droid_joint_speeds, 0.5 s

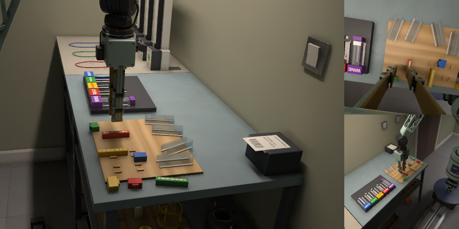R joints 32 36 108 1 34 58, 654 -390 944, 2 0 -100, -100 2 -2, 36. Torso joints 113. Base. Camera -411 -163 1438, 85 -33 -41, -32 -94 9

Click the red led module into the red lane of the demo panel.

[0.03, -0.01, 0.14, 0.00, -0.13, -0.03, 0.80, 0.000, 0.000, 0.000, 0.000]
